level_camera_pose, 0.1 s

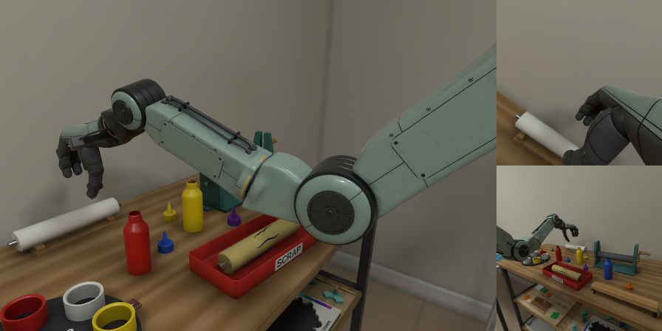R -340 259 665, -27 94 22, -75 -35 57, 60, tips 19 16 148, 27 95 150, 5 96 150, -17 96 145. Base. Camera 403, 1 32 95, 100 -2 0
R415565416473594522425465557060t500500500i500500500m500500500r500500500 B500500500

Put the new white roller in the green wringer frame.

R408572418472594521425465556060m500499500
